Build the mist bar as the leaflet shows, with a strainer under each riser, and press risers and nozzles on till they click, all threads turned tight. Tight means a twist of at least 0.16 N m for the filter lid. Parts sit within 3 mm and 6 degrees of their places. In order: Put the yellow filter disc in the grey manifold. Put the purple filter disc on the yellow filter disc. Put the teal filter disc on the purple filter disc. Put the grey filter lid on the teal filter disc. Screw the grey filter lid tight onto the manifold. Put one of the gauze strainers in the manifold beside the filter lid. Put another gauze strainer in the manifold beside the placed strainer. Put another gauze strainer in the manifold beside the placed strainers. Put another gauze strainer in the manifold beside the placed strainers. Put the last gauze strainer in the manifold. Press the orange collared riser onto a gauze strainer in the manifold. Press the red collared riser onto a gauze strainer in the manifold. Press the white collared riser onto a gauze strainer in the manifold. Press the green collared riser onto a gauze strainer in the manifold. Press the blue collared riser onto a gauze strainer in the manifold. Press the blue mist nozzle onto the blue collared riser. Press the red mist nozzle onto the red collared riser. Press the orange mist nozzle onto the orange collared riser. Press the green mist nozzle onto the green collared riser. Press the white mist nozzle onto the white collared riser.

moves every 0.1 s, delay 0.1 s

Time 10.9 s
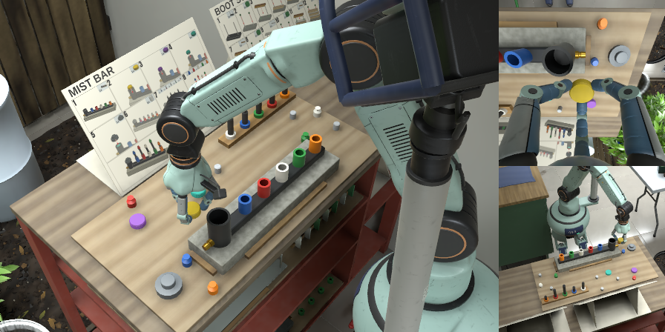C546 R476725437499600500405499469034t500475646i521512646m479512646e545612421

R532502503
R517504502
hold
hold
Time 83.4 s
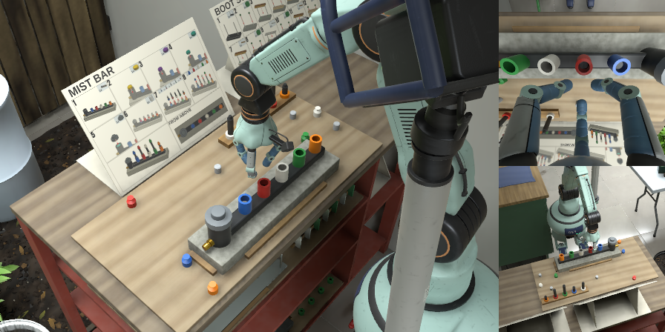C546 R501731475501600500405501469034t500475646i521512646m478512646e550613435

R470518534
R472521533
R473526531
R474529528
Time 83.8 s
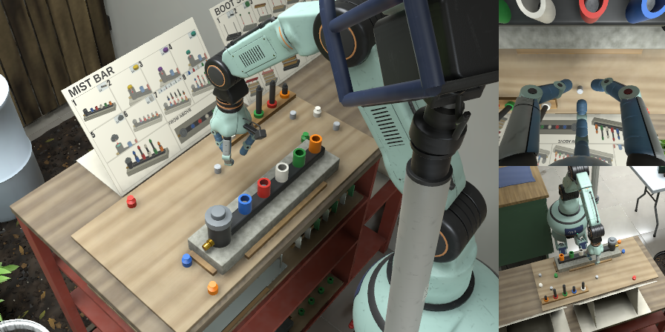C546 R488739490501600500405501469034t500475646i521512646m478512646e538625446

R480528521
R488525513
R495515506
hold
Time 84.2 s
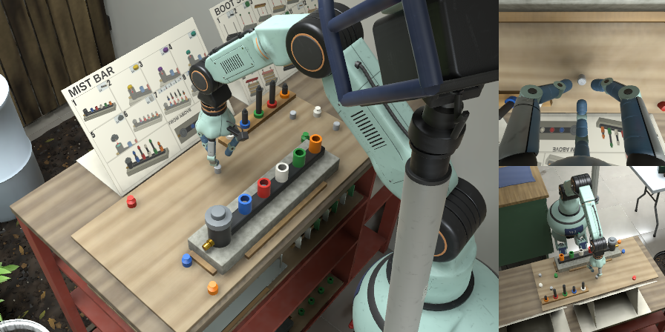C546 R481750498501600500405501469034t500475646i521512646m478512646e532635452

R500500500
hold
R500502500
R500513500
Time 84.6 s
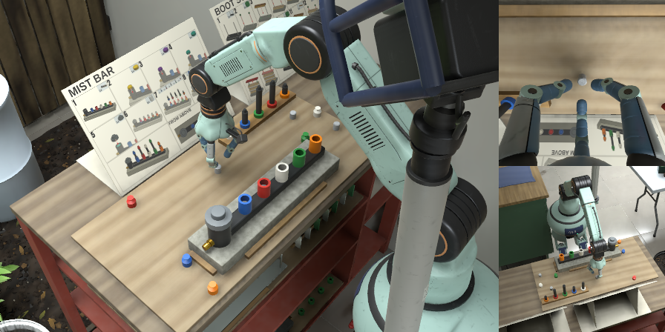C546 R480751498501600500405501469034t500475646i521512646m478512646e532635452

R500523501t500503500i498499500m502499500
R500523501500500501500t500502500i496498499m504498499
R500516500t500502500i498499500m502499500
R501509499t500501500i497498499m503498499
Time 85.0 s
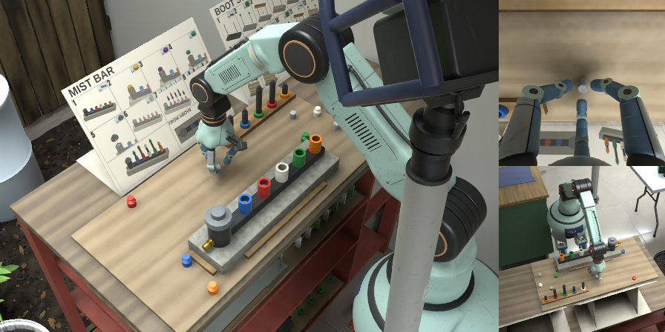C546 R480759498500600500405500469030t500477646i519511646m480511646e530639455

R500502500t500499501i501501501m499501501
Rt500502499i497498499m503498499
Rt500504501i498499501m503499501
Rt500510500i497498500m503498500
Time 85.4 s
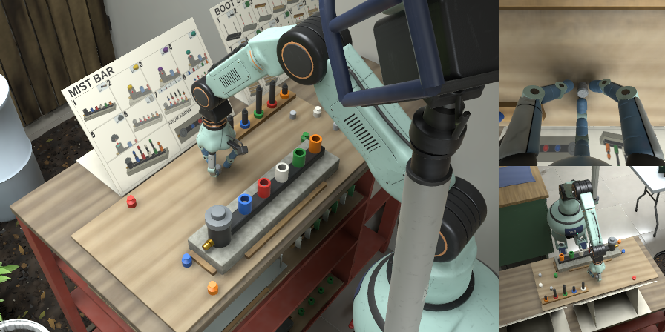C546 R480760498500600500405500469025t500479646i517510646m483510646e529640455

Rt500504501i497498501m503498501
Rt500505500i496498500m504498500
Ri496498500m504498500
Rt500503499i498499499m503498499
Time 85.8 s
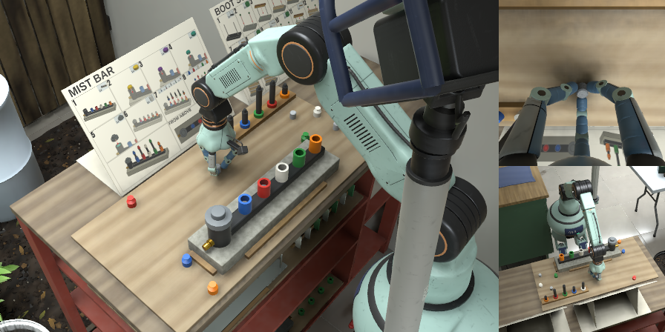C546 R480760498500600500405500469016t500485647i514508647m486508647e529640455

Rt500505497i494496496m506496496
Rt500509496i490494494m510494494
Rt500508496
hold
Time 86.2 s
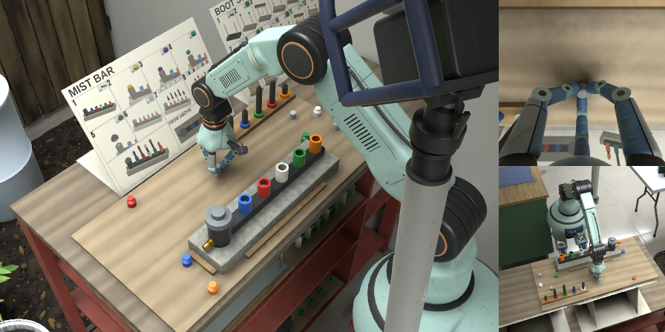C546 R480760498500600500405500469013t500486646i513507646m487508646e529640455

hold
R503487498
R507473496
R517465492
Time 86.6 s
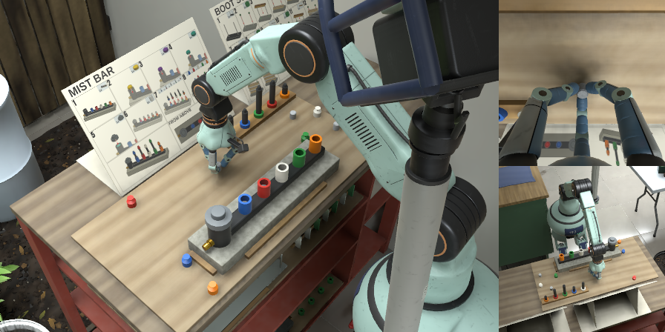C546 R482755497499600500405500469013t500486646i513507646m487508646e532636453

R527463487
R534463483
R537466481
R539470480499500499500
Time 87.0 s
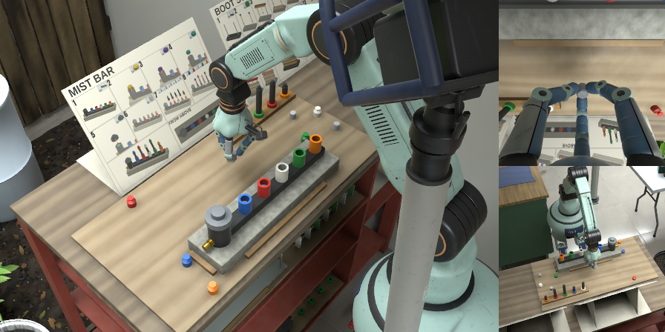C546 R495739491499600501405499469013t500486646i513507646m487508646e544621444

R541473480
R542477479
R542482479
R536493481
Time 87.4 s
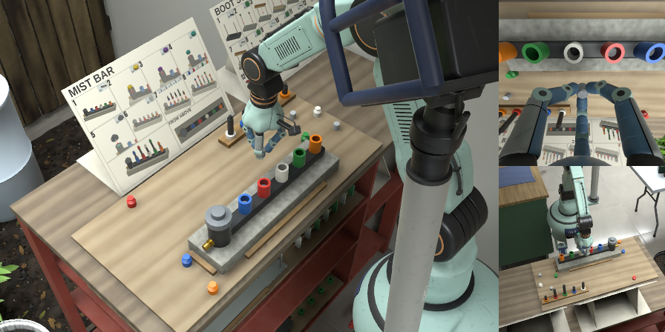C546 R513729482499600500405499469013t500486646i513507646m487508646e559609433

R527503486
R514505493
hold
hold
